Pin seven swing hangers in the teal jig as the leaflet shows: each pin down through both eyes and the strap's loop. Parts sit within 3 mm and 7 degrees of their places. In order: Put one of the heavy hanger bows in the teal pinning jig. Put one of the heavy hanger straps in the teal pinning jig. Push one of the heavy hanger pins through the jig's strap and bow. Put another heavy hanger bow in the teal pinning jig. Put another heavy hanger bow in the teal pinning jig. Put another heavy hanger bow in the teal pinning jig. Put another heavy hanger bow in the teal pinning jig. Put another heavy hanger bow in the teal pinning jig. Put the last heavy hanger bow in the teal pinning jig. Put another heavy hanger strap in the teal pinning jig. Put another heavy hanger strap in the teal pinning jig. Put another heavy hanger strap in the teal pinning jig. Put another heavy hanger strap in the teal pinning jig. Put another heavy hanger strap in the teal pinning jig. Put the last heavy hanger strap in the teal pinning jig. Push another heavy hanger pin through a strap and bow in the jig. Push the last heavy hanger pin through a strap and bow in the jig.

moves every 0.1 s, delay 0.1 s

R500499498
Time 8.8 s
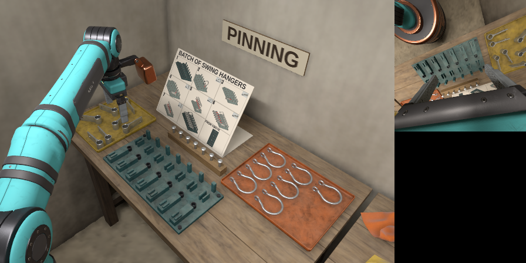C542 R436659449500600500444500583110

B499504500
B496513500
R498499500 B491525500
B487537500
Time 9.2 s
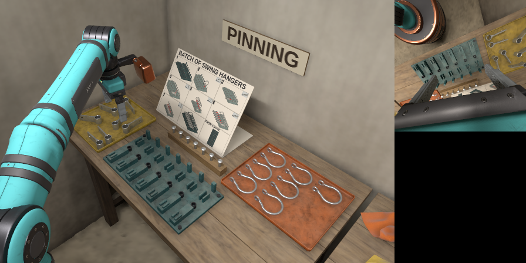C542 R433659451500600500444500583110

B484546499
R499499500 B481554499
B479558500
B479560500
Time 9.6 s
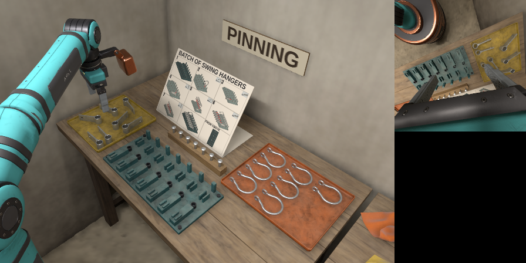C542 R415659464500600500444500583110

B480558499
B481554499
B484547500
B487538500
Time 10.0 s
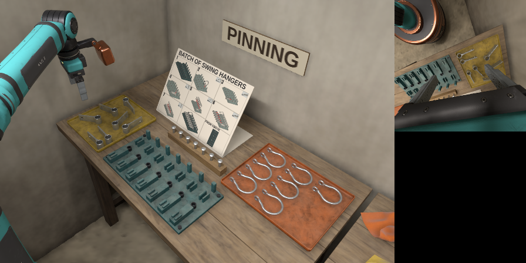C542 R397659478500600500444500583110

B491526500
B495514500
hold
hold
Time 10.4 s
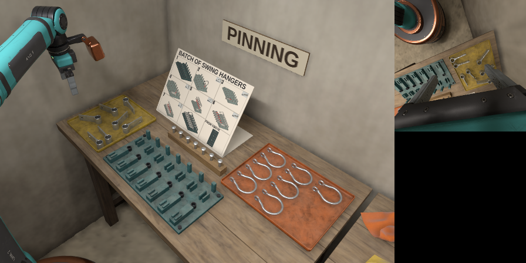C542 R387659486500600500444500583110

hold
hold
R505501497500500500460
R513503495500500500460
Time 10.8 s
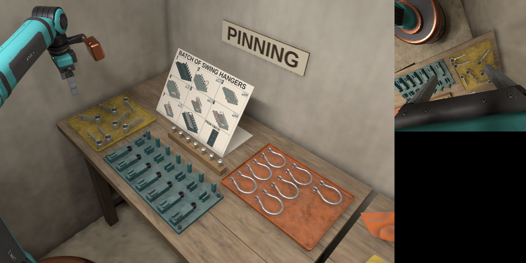C542 R387659486500600500444500583108

R528508491500500500460
R542514487500500500460
R558519483500502500460
R568522480501504499470
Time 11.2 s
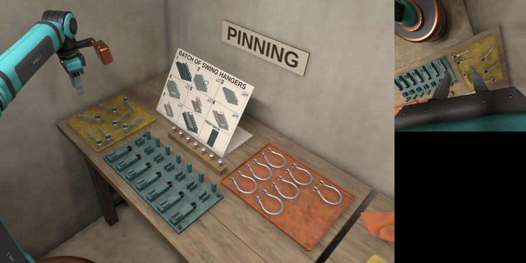C542 R397663483500600500444500583034

R574525478501511498500
R576526477502518497500
R577526478503527496500
R577526478504533495500
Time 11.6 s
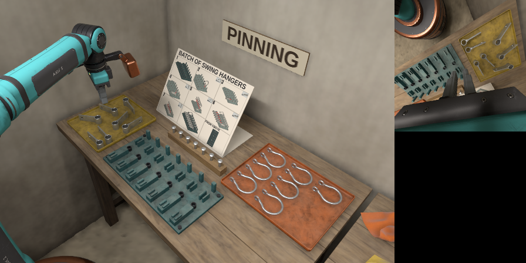C542 R417670478500600501453500588014

R578526478504538494500
R578526477505540494500
R578526477505541495500
R578526477506541495500
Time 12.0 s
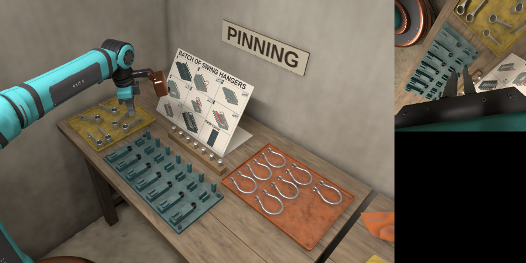C542 R445679471507600504495496600014

R578527478507541496500
R578527478508541496500
R578526478508541496500
R578526477509541496500
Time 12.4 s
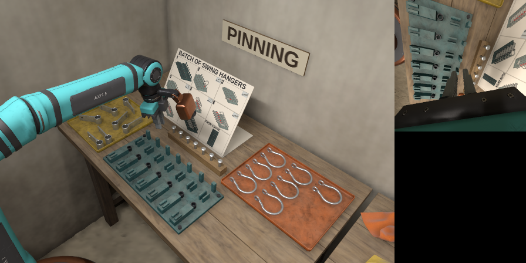C542 R470688464513599508539488591014

R578526478509540497500
R578526478510540497500
R578527478510538498500
R578527478510535498500
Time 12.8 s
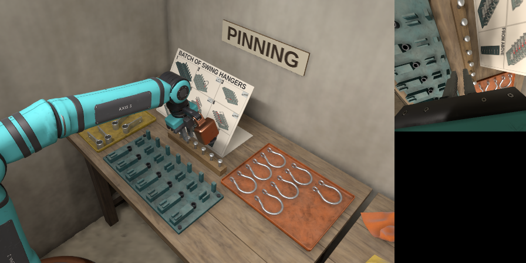C542 R495697458519598511574479563014

R577527478508528498500
R577526478506521498500
R577526478504513499500
R577526478
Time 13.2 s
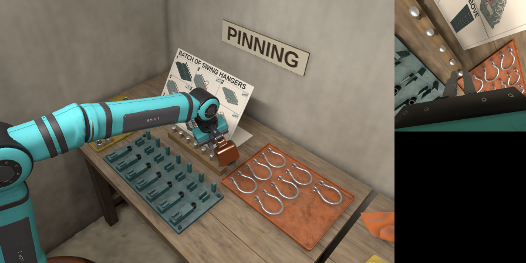C542 R520706451523596513589473536014

R572524480
R563522483
R548518487
R533515491
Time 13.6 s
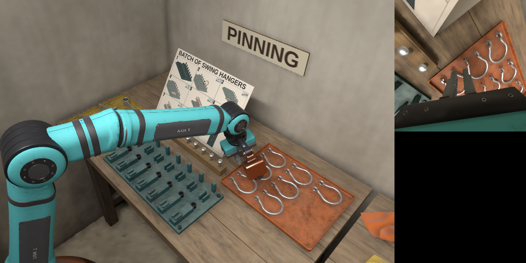C542 R540713446524596514591473533014

R518512495
R508509497
R502506499
R500504500
